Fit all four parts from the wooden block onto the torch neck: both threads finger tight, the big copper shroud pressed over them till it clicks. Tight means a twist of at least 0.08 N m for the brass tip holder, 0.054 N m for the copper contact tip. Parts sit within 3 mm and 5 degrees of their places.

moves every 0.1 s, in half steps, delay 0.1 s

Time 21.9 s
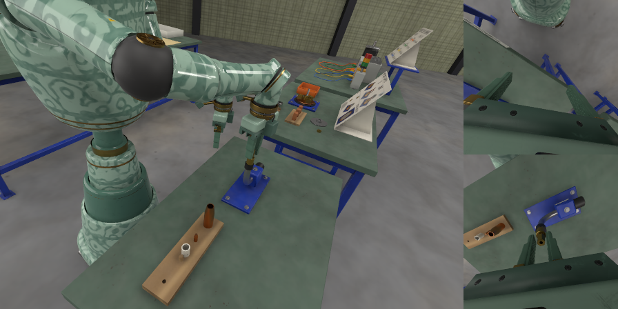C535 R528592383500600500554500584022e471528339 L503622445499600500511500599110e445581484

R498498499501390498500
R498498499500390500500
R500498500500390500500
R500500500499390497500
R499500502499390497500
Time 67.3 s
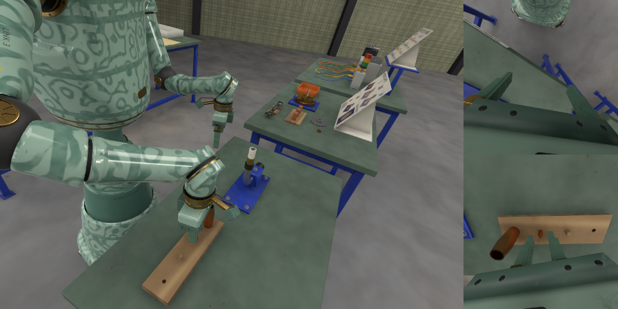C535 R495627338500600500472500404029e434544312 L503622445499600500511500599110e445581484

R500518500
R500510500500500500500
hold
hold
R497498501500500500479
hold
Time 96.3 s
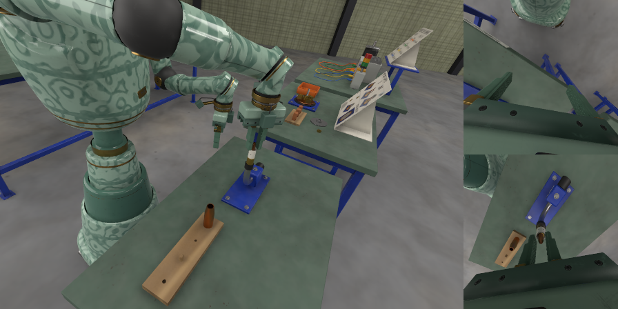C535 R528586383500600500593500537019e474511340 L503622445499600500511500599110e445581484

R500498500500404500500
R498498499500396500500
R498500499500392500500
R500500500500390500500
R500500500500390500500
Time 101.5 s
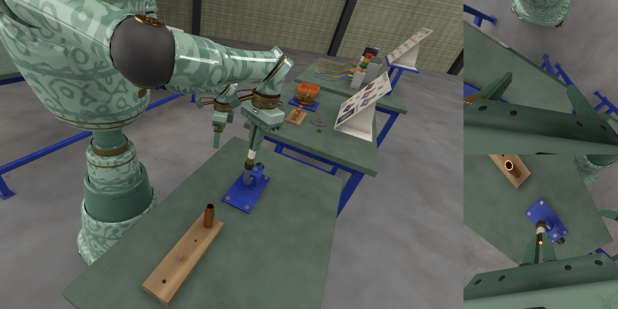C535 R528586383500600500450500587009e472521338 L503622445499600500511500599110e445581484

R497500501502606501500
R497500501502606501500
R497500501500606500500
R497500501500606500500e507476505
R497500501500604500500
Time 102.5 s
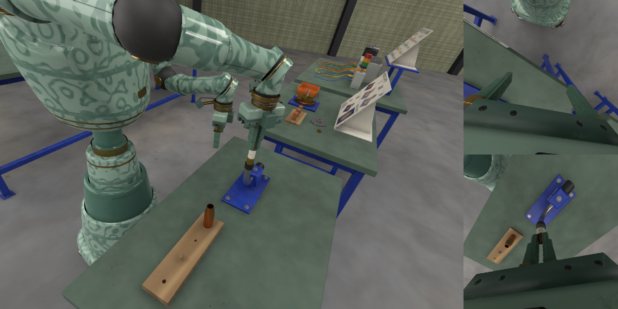C535 R528586383500600500590500543009e474513339 L503622445499600500511500599110e445581484

R498500499500516500500
hold
hold
R499500497500500500515
hold
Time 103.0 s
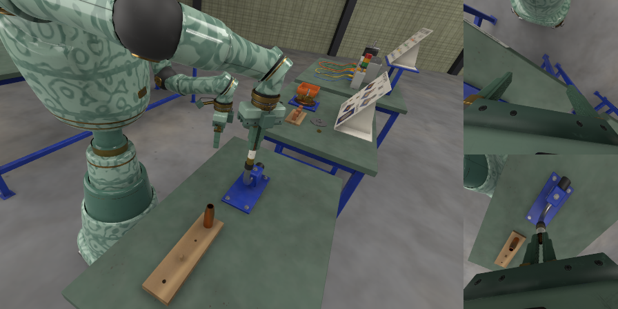C535 R528586383500600500594500534011e474512339 L503622445499600500511500599110e445581484

R500498500
hold
hold
hold
hold
R498484499
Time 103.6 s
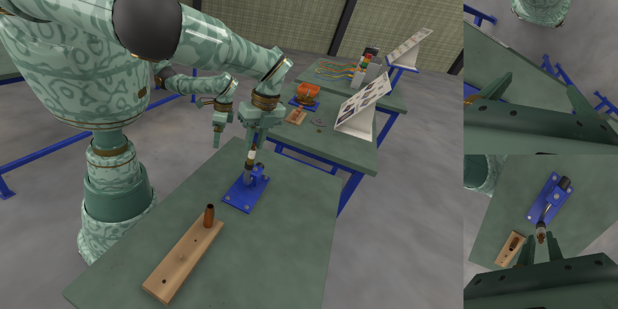C535 R528586383500600500594500534024e474512339 L503622445499600500511500599110e445581484

R496468498500498500500
R484458482500490500500
R469456461500478500521
R453472441500466500500
R443494429499454502500
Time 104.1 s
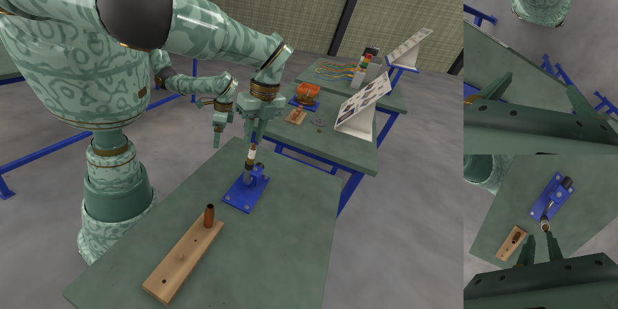C535 R524578379501600500591499542034e470507333 L503622445499600500511500599110e445581484

R441514423499450502500
R442526426499450502500
R446542432499448502500
R451558441499448502500
R461574453499450502500
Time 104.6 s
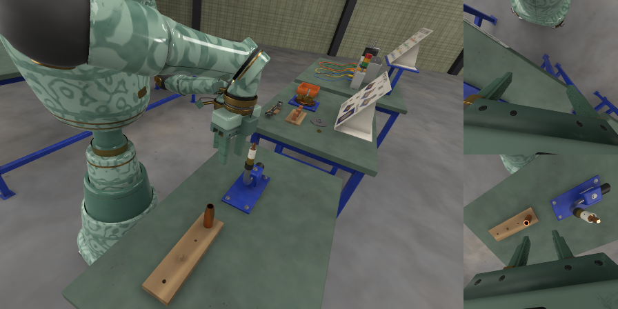C535 R509582360501600500563500578045e455511315 L503622445499600500511500599110e445581484

R471584466500452500500
R481586479500460500500
R489580489500472500500
R495562496500486500500
R498542499
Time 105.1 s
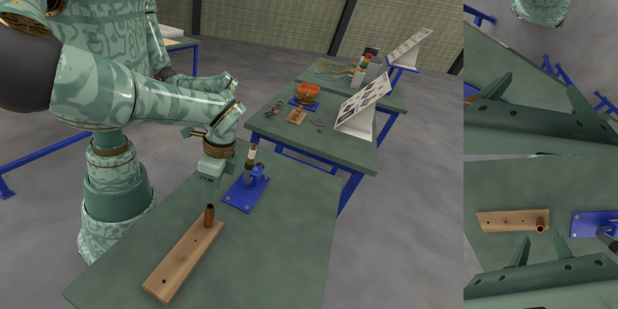C535 R502604351500600500528500596045e448523312 L503622445499600500511500599110e445581484

R500520500
hold
hold
R499506502
R500518500
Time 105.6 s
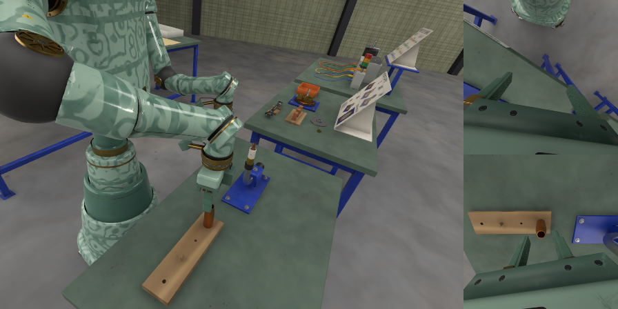C535 R502610351500600500526500596045e449526313 L503622445499600500511500599110e445581484

R500532500
R500542500
R499546502
R500544500
R500534500
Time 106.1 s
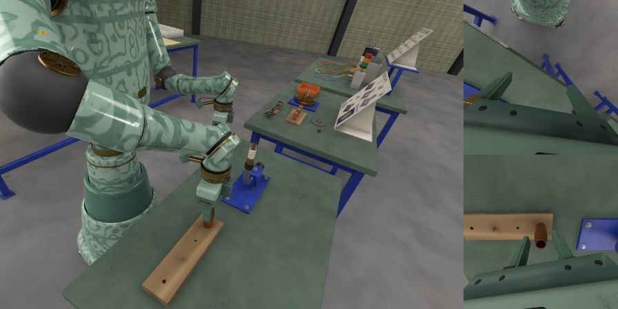C535 R502621351500600500526500596045e450531315 L503622445499600500511500599110e445581484

R500524500
R499512502
hold
hold
R498498499500500500460
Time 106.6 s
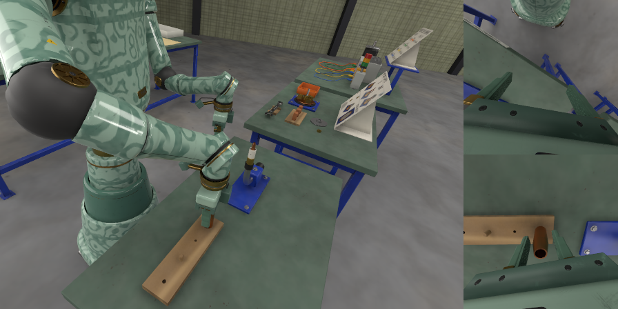C535 R503625351500600500526500596045e451534317 L503622445499600500511500599110e445581484

R498498499500500500460
R500498500500500500469
hold
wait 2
R500484500e500484494
R500468500501498498500
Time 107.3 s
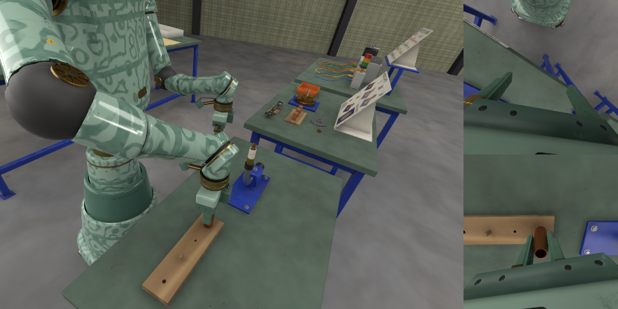C535 R503625351500600500526500596026e451534317 L503622445499600500511500599110e445581484

R499444502501492498500
R499422502499486497500
R503404503500478496500
R508396508500470496500
R512394514500468496500
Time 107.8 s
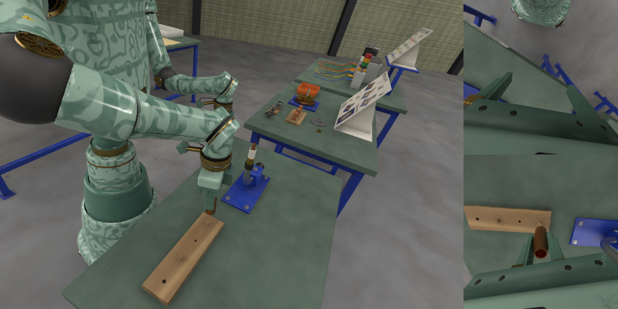C535 R503608352503600500516499599026e448525312 L503622445499600500511500599110e445581484

R514396519498468495500
R521398528498468495500
R528404538498466495500
R537414552496466494500
R545428564496468494500
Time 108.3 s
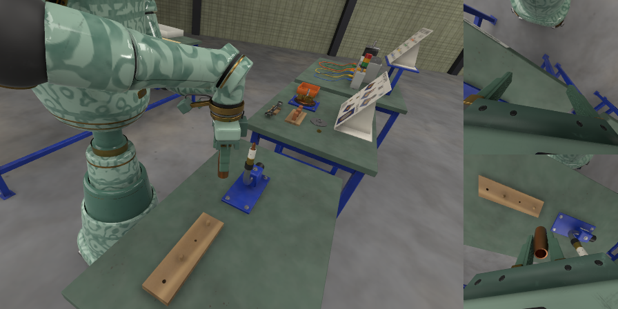C535 R508581358508600501485501599026e450514311 L503622445499600500511500599110e445581484

R553450576497468492500
R555472581497468492500
R554492579497468492500
R546508567497468492500
R529522540497474492500
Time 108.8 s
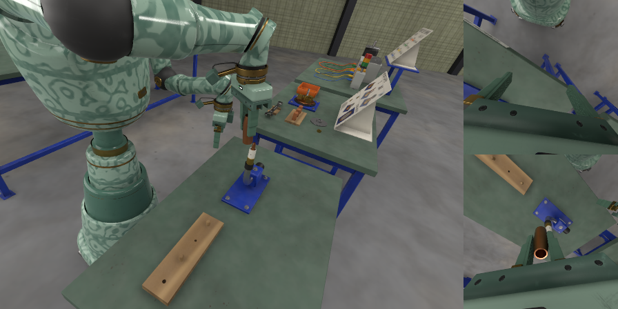C535 R522570378514599500456506590026e465510325 L503622445499600500511500599110e445581484

R511530515498482495500
R501532503
R498526499501496498500
R498514499
hold
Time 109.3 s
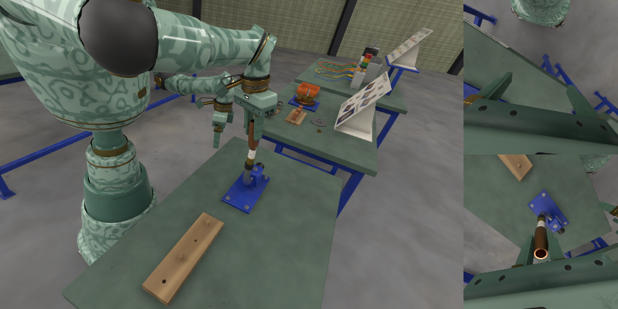C535 R526577383517599501444509582026e468516330 L503622445499600500512500599110e445581484

hold
hold
R500502500
R500504500
R497506501
R498506499
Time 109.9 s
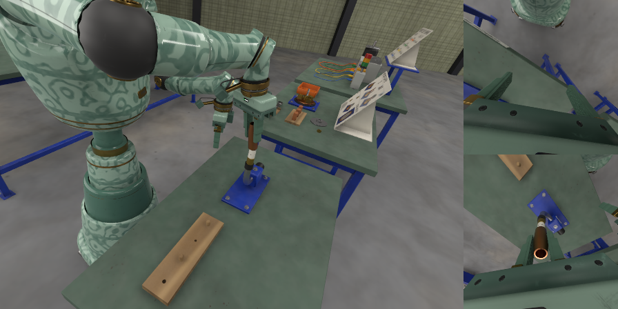C535 R526578383517598501443509582026e468516330 L503622445499600500511500599110e445581484

R500504500
R504502502
R506500502
R504498500499500502500
R503500499498500504500
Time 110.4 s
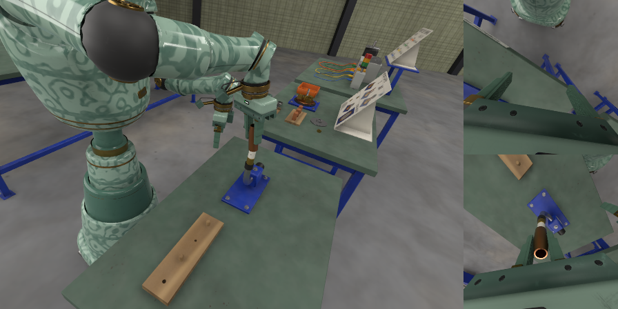C535 R527579383517599501443509582026e468517330 L503622445499600500511500599110e445581484

R502500501500500506500
R504502502498500510500
R502506501497500512500
R502508501499500513500
R500508500500500511500
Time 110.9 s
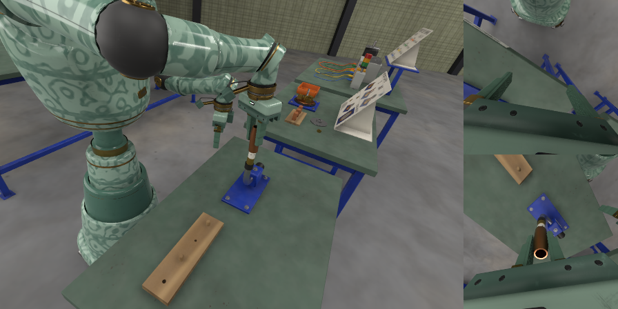C535 R527581383508600500443505582026e470517334 L503622445499600500511500599110e445581484

R500506500500500511500
R500508500500500511500
R500508500
R499510502
R497510501
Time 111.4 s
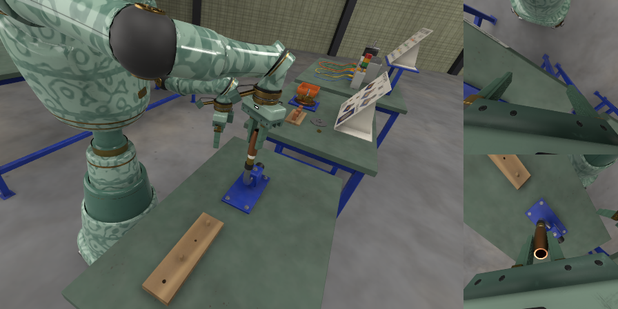C535 R528583383500600500443500582026e472518338 L503622445499600500511500599110e445581484

R498510499
R498508499500492500500
R500508500500482500500
R500508500500472500500
R500506500500466500500
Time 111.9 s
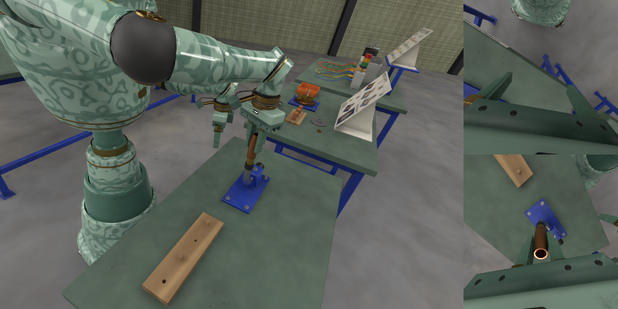C535 R528586383500600500435500576026e472520338 L503622445499600500511500599110e445581484

R500508500498466499500e499502502
R498510499498468499500
R498508499500474500500
R498510499500480500500
R498514499500488500500
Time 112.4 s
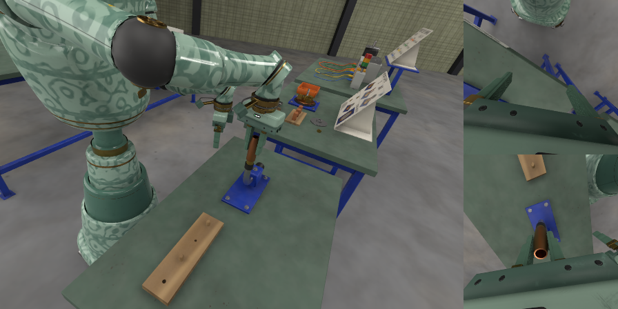C535 R528588383500600500416500554026e472522339 L503622445499600500511500599110e445581484

R498514499
R498514499
R498516499
R498518499
R498522499
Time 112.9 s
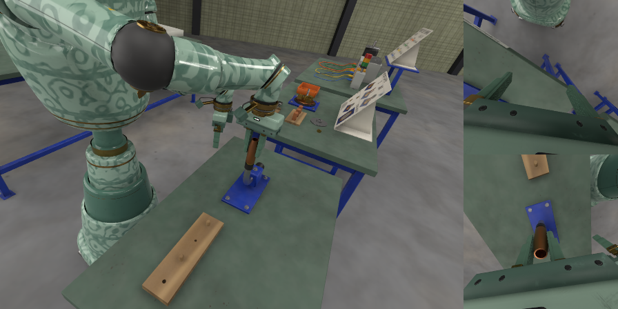C535 R528590383500600500414501551026e472523339 L503622445499600500512500599110e445581484

R498522499
R498516499
R498510499
R498506499
R498500499
R498496499
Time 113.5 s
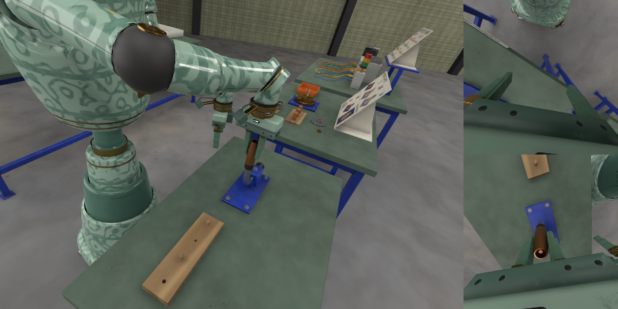C535 R528592383500600500414500551026e472524339 L503622445499600500511500599110e445581484

R498494499
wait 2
R497498501
hold
R498498499500500500500
hold
R498498499500500500515
hold
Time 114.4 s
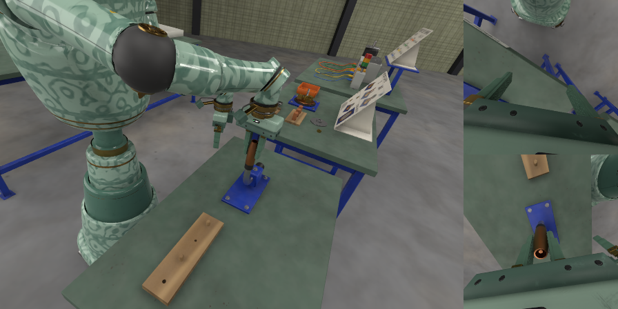C535 R528592383500600500414500551026e472524339 L503622445499600500511500599110e445581484

hold
hold
hold
hold
R499484502
R500466500
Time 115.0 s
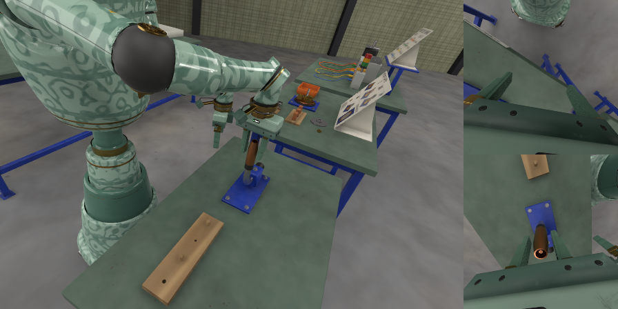C535 R528591383500600500414500551041e472524339 L503622445499600500511500599110e445581484

R498444499
R496430500
R487428505
R473436513
R455456520
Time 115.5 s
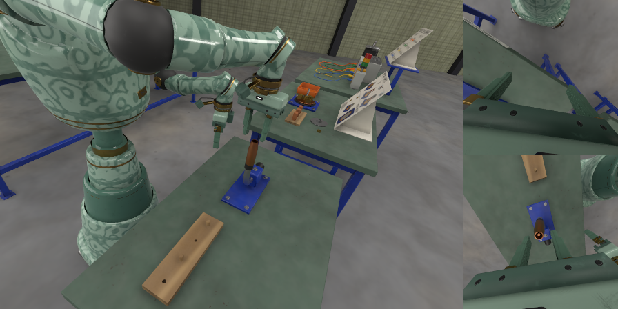C535 R526575384501600500414501551041e472516336 L503622445499600500511500599110e445581484

R442476525
R448490521
R462496514
R479500509
hold
